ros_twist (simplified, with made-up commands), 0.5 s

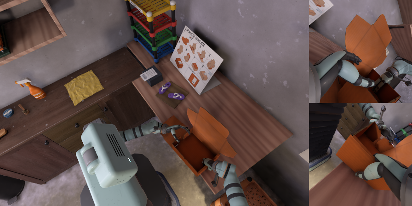R 434 -124 837, 1 -10 -99, -5 99 -10, 8, tips 13 40 104, 18 58 105, 4 62 105. L 415 81 906, 3 -100 3, -99 -4 -15, 65, tips 18 -2 105, 18 -80 105, 5 -80 105. Base. Camera 157 -247 1941, 20 51 -84, 84 -53 -12

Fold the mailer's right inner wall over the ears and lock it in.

right_twist: {linear: {x: 0.001, y: -0.001, z: -0.003}, angular: {x: 0.00, y: 0.00, z: 0.00}}
right_gripper: {position: 0.004}
right_thumb: {thumb_x: 0.000, thumb_y: -0.003, thumb_z: 0.000}
right_index: {index_x: 0.002, index_y: 0.002, index_z: 0.000}
right_middle: {middle_x: 0.000, middle_y: 0.003, middle_z: 0.000}
left_twist: {linear: {x: 0.000, y: 0.000, z: 0.000}, angular: {x: 0.00, y: 0.00, z: 0.00}}
left_gripper: {position: 0.067}
left_thumb: {thumb_x: 0.000, thumb_y: 0.000, thumb_z: 0.000}
left_index: {index_x: 0.000, index_y: 0.000, index_z: 0.000}
left_middle: {middle_x: 0.000, middle_y: 0.000, middle_z: 0.000}
cmd_vel: {linear: {x: 0.000, y: 0.000}, angular: {z: 0.000}}
